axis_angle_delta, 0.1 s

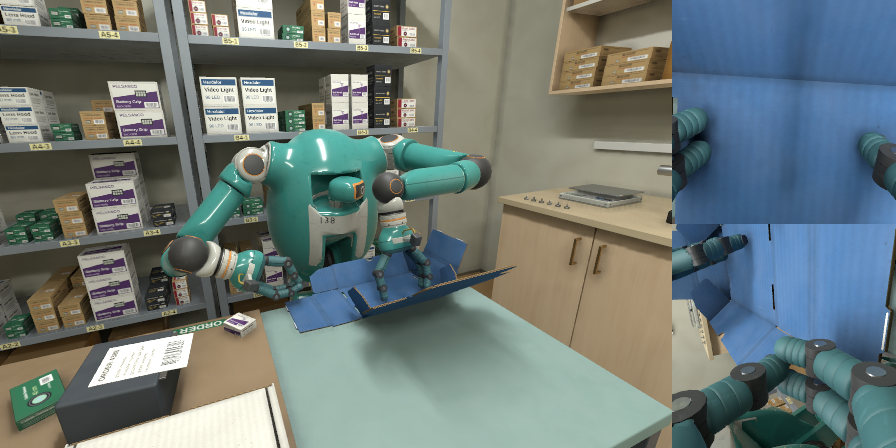R 387 -208 48, -2 89 -46, 2 -46 -89, 0, tips 0 -6 143, 12 3 146, -12 2 146. L 463 31 21, 28 5 -96, 5 -100 -4, 92, tips 0 55 145, 12 -54 146, -12 -54 147. Base. Camera 1036 -342 392, -90 33 -30, 35 94 -3

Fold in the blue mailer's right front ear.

right position: 0.1 0.0 -0.1; rotation: -0.15 0.88 0.44 0.3; gripper: 0.1; thumb: 0.0 -0.1 0.1; index: 0.0 0.1 0.0; middle: 0.0 0.1 0.0
left position: 0.0 0.1 -1.0; rotation: 0.15 0.99 0.04 0.3; gripper: 9.5; thumb: 0.0 0.3 0.0; index: 0.0 0.0 0.0; middle: 0.0 0.1 0.0
base: 0.0 0.0 0.0
